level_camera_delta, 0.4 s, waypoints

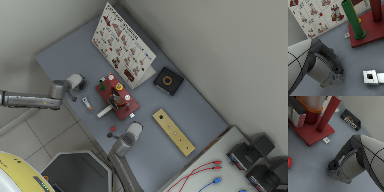R 26 1322 223, 0 100 0, 56 0 83, 11, tips 15 31 134, 17 70 135, 7 47 76, -10 43 68. L -278 1323 475, 0 100 0, -49 0 -87, 22, tips 15 -31 134, 26 -69 135, 7 -70 135, -11 -44 69. Base. Camera 1340, 6 95 31, 100 -7 0

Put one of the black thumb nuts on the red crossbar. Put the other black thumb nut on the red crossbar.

R500481500500500500489t502521493i503479493m500500495r500500495 L500482500500500500485t501480494i498512496m499510496r500500495 B500500500
